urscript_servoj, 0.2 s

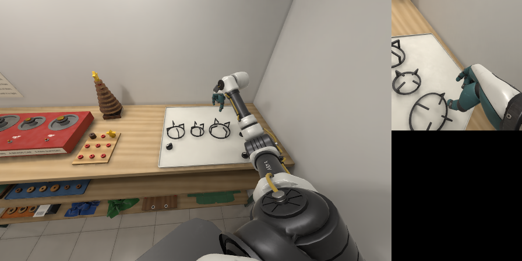R joints 40 47 79 42 -82 1, 550 -558 161, 0 0 -100, 98 -17 0, 36, tips 15 12 125, 15 82 126, 6 44 75, -10 41 66, -21 39 59. Torso joints 308. Base. Head -36 41. Camera 91 -56 611, 57 -43 -70, -58 -81 3
servoj([0.6978, 0.8254, 1.3785, 0.7305, -1.4230, 0.0116])
rq_move(159)
set_thumb([0.015, 0.012, 0.125])
set_index([0.015, 0.082, 0.126])
set_middle([0.006, 0.044, 0.075])
set_ring([-0.010, 0.041, 0.066])
set_little([-0.021, 0.039, 0.059])
set_torso([0.308])
set_base([0.000, 0.000, 0.0000])
set_head([-0.6200, 0.7226])

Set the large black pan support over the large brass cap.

servoj([0.6992, 0.8236, 1.3774, 0.7283, -1.4238, 0.0107])
rq_move(158)
set_thumb([0.015, 0.011, 0.125])
set_ring([-0.010, 0.041, 0.065])
set_little([-0.021, 0.039, 0.060])
set_base([-0.003, -0.005, -0.0001])
